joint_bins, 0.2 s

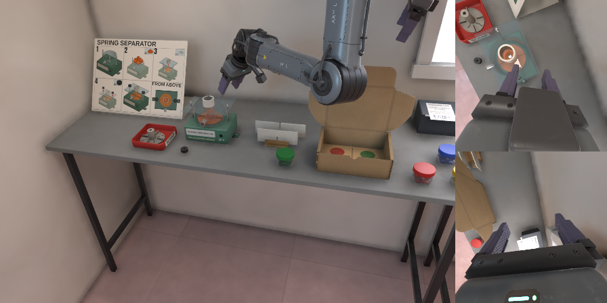R joints -10 12 -38 141 5 -105 150, 304 -56 335, 28 20 -94, 89 -43 17, 94. L joints -21 2 28 113 -11 -63 23, 366 485 178, 43 31 -85, 57 -82 -1, 50. Torso joints 620. Base. Camera -763 559 697, 82 -4 -57, -9 -99 -7

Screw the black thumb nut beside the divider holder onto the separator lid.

128 128 128 128 128 128 128 255 146 113 134 129 91 90 124 135 128 128 128 128
